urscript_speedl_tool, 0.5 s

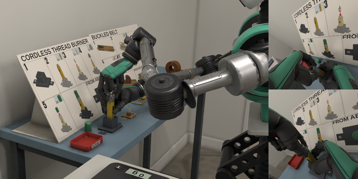R -65 465 1208, -30 43 -85, -94 1 33, 14, tips 15 32 124, 23 62 125, 5 61 125, -10 43 56, -22 42 51. L -65 411 1205, -1 100 3, 93 0 36, 18, tips 15 -31 124, 23 -64 125, 5 -64 125, -10 -43 56, -22 -42 51. Camera 530, 1 31 95, 100 -3 0

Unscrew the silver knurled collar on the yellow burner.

speedl(in_tool([0.000, 0.000, 0.000, 0.00, 0.00, 0.00]), a=5) # right
rq_move(255) # right
set_thumb([0.000, 0.000, 0.000]) # right
set_index([0.000, 0.000, 0.000]) # right
set_middle([0.000, 0.000, 0.000]) # right
set_ring([0.000, 0.000, 0.000]) # right
set_little([0.000, 0.000, 0.000]) # right
speedl(in_tool([-0.001, -0.002, 0.002, 0.02, -0.01, -1.70]), a=5) # left
rq_move(249) # left
set_thumb([0.001, -0.003, -0.002]) # left
set_index([0.000, 0.002, -0.002]) # left
set_middle([-0.001, 0.004, -0.004]) # left
set_ring([0.000, 0.000, 0.000]) # left
set_little([0.000, 0.000, 0.000]) # left
